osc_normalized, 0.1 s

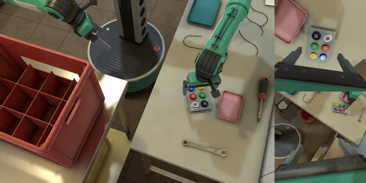R 460 255 251, -24 48 -85, 64 73 23, 110. L 409 651 67, 0 -1 -100, 57 -82 1, 110. Camera 925 712 1041, -36 -26 -89, -47 88 -7

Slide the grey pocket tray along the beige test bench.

[0.000, 0.000, 0.000, 0.000, 0.000, 0.000, -1.00, 0.000, 0.001, -0.020, 0.000, 0.000, 0.000, -1.00]
